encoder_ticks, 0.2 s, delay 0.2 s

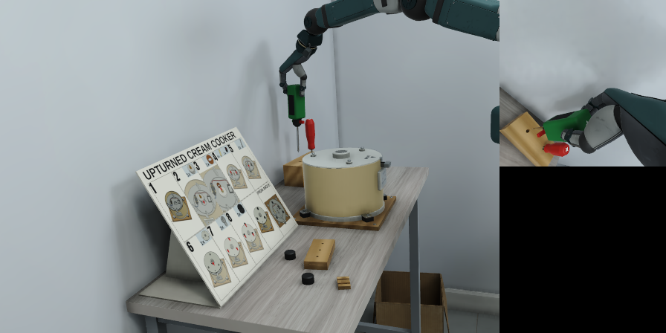R joints 81 61 39 43 -25, 176 -774 299, -24 -8 -97, 47 -88 -4, 32, tips 30 23 123, 21 73 126, 5 67 125. Torso joints 720. Base. Camera 1092 635 499, -44 -86 -25, -87 48 -10
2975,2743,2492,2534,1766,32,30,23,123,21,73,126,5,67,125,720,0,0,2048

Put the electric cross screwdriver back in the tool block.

2974,2752,2486,2534,1754,17,26,64,105,21,48,118,5,50,117,720,0,0,2048
